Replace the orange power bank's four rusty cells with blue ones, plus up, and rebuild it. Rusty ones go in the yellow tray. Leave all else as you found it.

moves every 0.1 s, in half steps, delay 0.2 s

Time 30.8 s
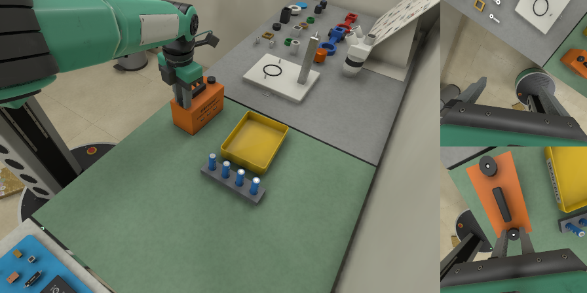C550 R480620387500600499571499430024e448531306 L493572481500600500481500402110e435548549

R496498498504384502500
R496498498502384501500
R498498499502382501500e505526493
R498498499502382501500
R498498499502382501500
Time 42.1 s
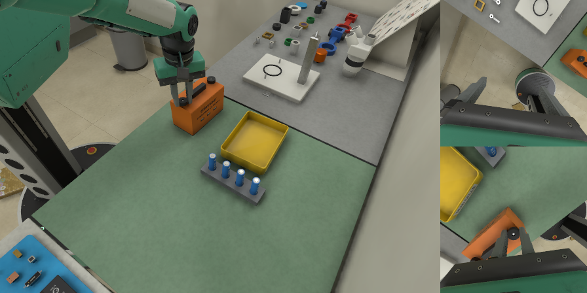C550 R480620387500600500412500453024e444515316 L493572481500600500481500402110e435548548

R498498499503384499500
R498498499503384499500
R498498499502382501500e510536482
R498498499502386501500
R498498499503384499500
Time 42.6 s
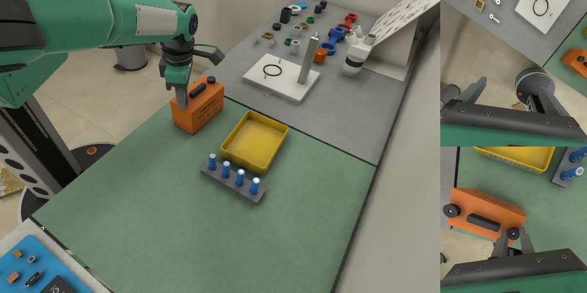C550 R480620387500600500504500400024e447526309 L493572481500600500481500402110e435548549

R498498499503382499500e508532486
R497498501502384501500
R497498501502384501500
R497498501502382501500e505528489
R498498499502382501500
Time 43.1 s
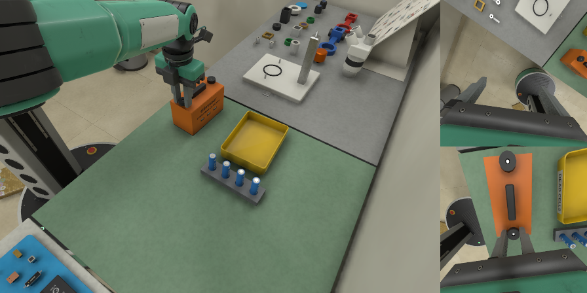C550 R480620387500600499591500459024e449534305 L493572481500600500481500402110e435548549

R498498499502384501500
R498498499502384501500e505526493
R498500499502384501500
R498500499502384501500
R498498499502384501500e503520497
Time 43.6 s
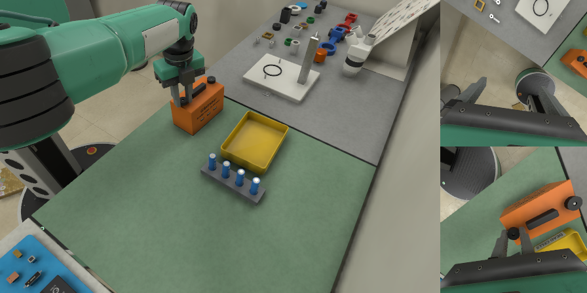C550 R480620387501600499577500564024e450541302 L493572481500600500481500402110e435548549

R498498499501384503500
R496498498502384501500
R496498498502384501500e503520497
R496498498500392500506 L497496497
R496498498500434500500
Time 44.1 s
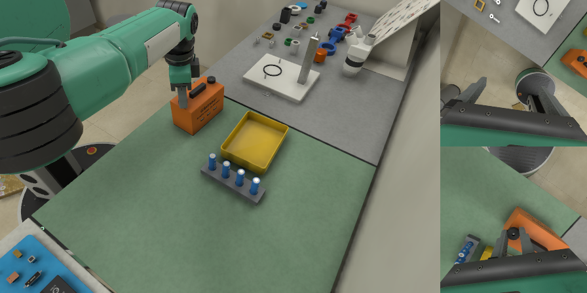C550 R480620387500600500477500597024e450547300 L493572482500600500481500402110e435548548

R498500499500478500500
hold
R498498499500508500500
R496498498500550500500e499490502
R496498498500594500500
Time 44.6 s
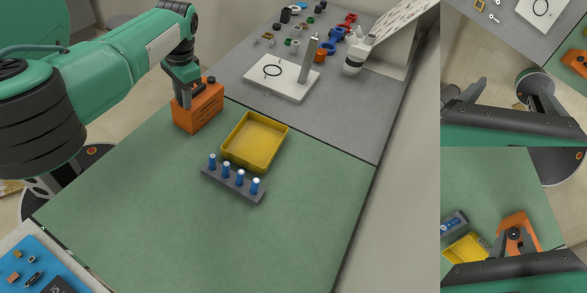C550 R480620387500600499440500580030e451549300 L493572481500600500481500402110e436548548

R498498499500612500500
R498498499500616500500e498482506
R498498499498618499500
R496498498498616499500
R499498497501616498500
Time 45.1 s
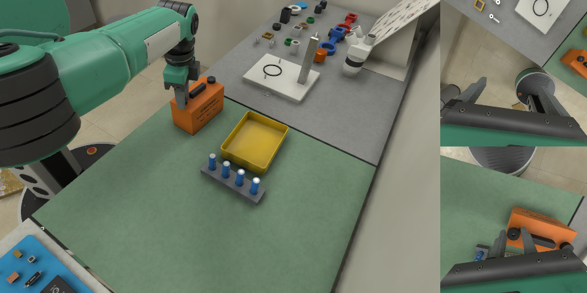C550 R480620387500600500527500596030e450545301 L493572481500600500481500402110e436548548

R499498497501618498500e498480506
R497498497498616499500
R496498498500614500500
R498498499500616500500e497478512
R498498499500616500500
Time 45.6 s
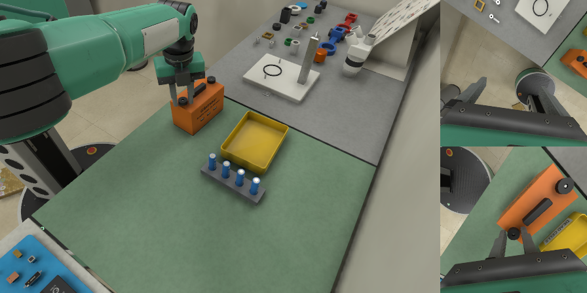C550 R480620387500600500598500518030e449539302 L493572481500600500481500402110e436548548

R498498499498616499500
R498498499498616499500e497474516
R496498498500616500500
R498498499500616500500
R496498498498616499500e494470519
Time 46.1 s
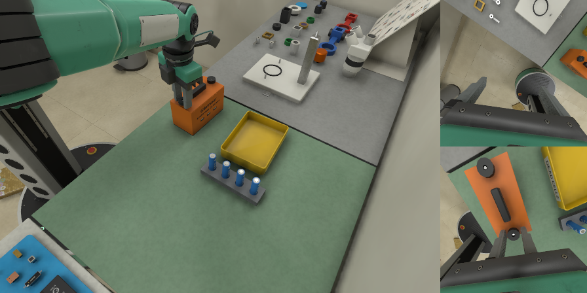C550 R480620387500600500560500420030e448532305 L493572481500600500481500402110e436548548

R498498499498616499500
R498498499500616500500e492466523
R499498497500616500500
R496498498498616499500
R496498498498618499500
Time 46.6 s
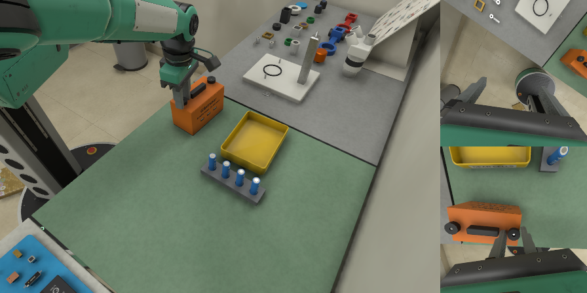C550 R480620387500600500455500411030e446523310 L493572481500600500481500402110e436548548

R498498499498618499500
R498498499500608500497
R498498499500564500500
R499498497500522500497
R497498497500504500500
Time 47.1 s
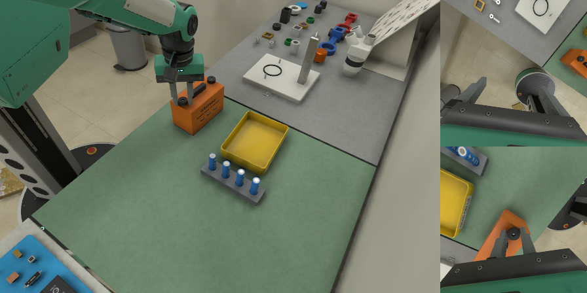C550 R480620387500600500401500488027e443513318 L493572481500600500481500402110e436548548

R497498497500500500497
hold
R499498497500500500497
hold
R499498497500500500497
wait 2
R496498498500450500500
R496498498500400500500e514534473
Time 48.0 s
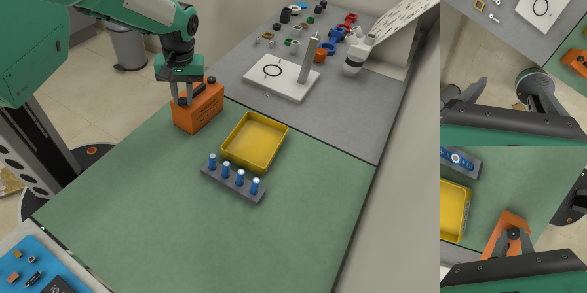C550 R480620387500600500400500499024e443513319 L493572481500600500481500402110e436548548

R498498499502384501500
R498498499502384501500
R498498499503384499500
R498498499503384499500e511536479
R498498499503384499500
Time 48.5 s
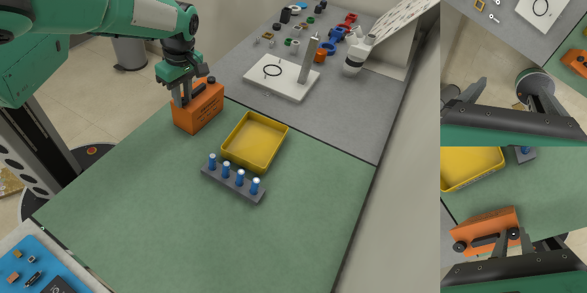C550 R480620387499600500433499426024e445521312 L493572481500600500481500402110e436548548

R498498499503384499500
R498498499502384501500
R498498499502384501500e507530488
R497498501503382499500
R497498501503384499500
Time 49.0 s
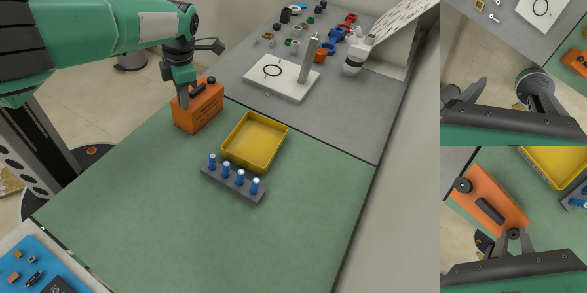C550 R480620387499600499546500411024e448530306 L493572481500600500481500402110e435548548

R497498501502384501500
R497498501502384501500e506526492
R497498501502384501500
R497498501502384501500
R498500499502384501500e503524493
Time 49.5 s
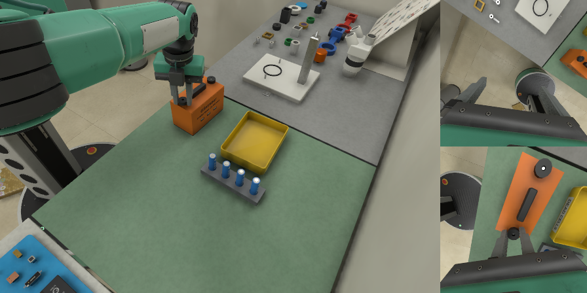C550 R480620387500600499600500503024e449537303 L493572481500600500481500402110e436548548

R498500499502382501500
R498500499502384501500
R498498499502384501500e504522495
R498498499502384501500
R498500499502384501500
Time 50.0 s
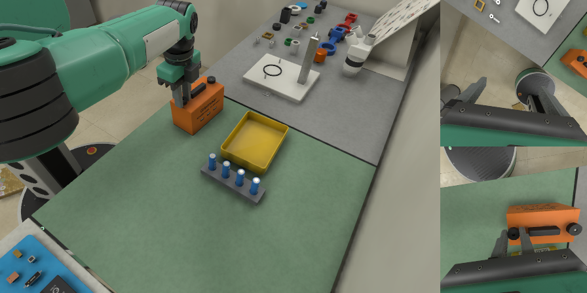C550 R480620387500600500542500591024e450544301 L493572481500600500481500402110e436548548

R498498499502384501500e502516496
R498498499502390501506
R498500499500432500500
R499500497500476500500
R496498498
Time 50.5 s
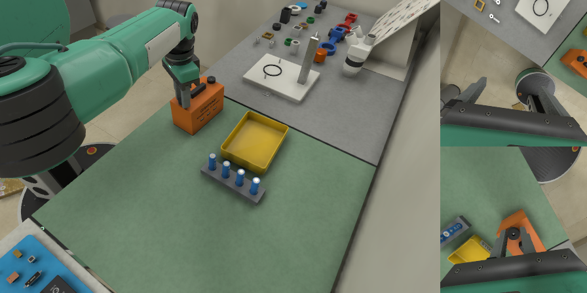C550 R480619387500600500448500586027e451548300 L493572481500600500481500402110e436548548

R496498498500508500500
R496498498501550498500
R498498499501594498500e498484504
R498498499500612500500
R498498499500616500500
